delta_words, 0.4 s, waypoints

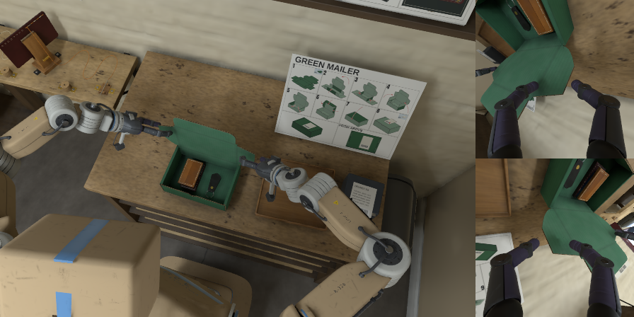R 46 1034 447, -43 68 59, -89 -44 -13, 49, tips 0 -34 146, 0 32 146. L -240 1033 552, 70 68 22, -63 44 64, 54, tips 0 36 146, 0 -35 147. Base. Camera 2073, 0 92 40, 100 0 0

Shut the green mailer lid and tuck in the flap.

R left 37 away 24 tipnear 3 cw 6 tipleft 1 open 5t500499500i500503500 L right 23 down 2 near 4 tipnear 3 ccw 5 open 1t500500500i500500500
